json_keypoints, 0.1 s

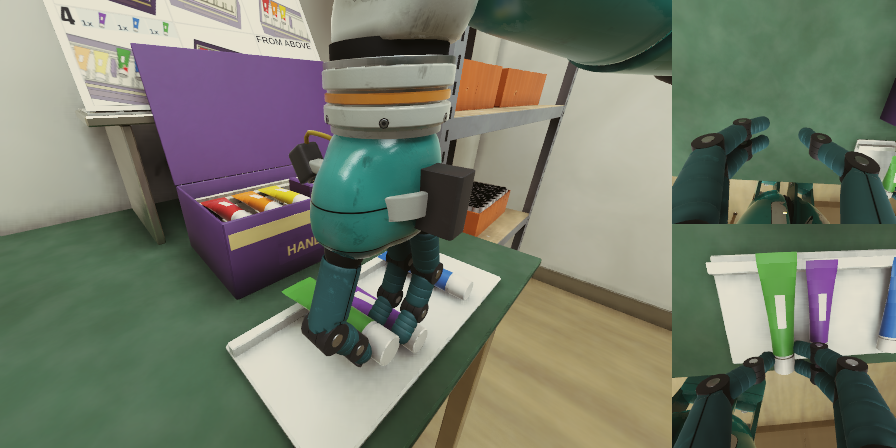R 317 -131 54, 3 -5 -100, 31 -95 6, 18, tips 0 -18 145, 12 17 147, -12 17 146. L 419 183 145, -1 0 -100, 32 -95 0, 31, tips 0 25 145, 12 -24 146, -12 -24 146. Base. Head -25 25. Camera 192 -39 215, 82 -38 -42, -42 -91 0
{"right": {"points": [314.2, -124.4, 173.8, 311.4, -112.8, 52.9, 323.3, -148.4, 55.1], "thumb": [0.0, -17.5, 144.6], "index": [11.5, 17.1, 146.5], "middle": [-11.5, 17.4, 146.2]}, "left": {"points": [420.2, 183.1, 264.8, 426.9, 158.5, 144.7, 410.5, 207.2, 144.8], "thumb": [0.0, 24.8, 145.1], "index": [11.5, -23.7, 146.4], "middle": [-11.5, -23.9, 146.4]}, "base": [0.0, 0.0, 0.000], "head": [-0.438, 0.438]}

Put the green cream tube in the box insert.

{"right": {"points": [318.6, -125.6, 219.4, 317.3, -120.6, 99.0, 324.5, -142.2, 100.2], "thumb": [0.0, 3.0, 135.9], "index": [11.5, 1.0, 140.6], "middle": [-11.5, 1.4, 140.2]}, "left": {"points": [420.1, 183.2, 264.7, 426.9, 158.4, 144.7, 410.4, 207.4, 144.8], "thumb": [0.0, 24.9, 145.1], "index": [11.5, -23.9, 146.1], "middle": [-11.5, -24.0, 146.4]}, "base": [0.1, -0.1, 0.000], "head": [-0.436, 0.438]}
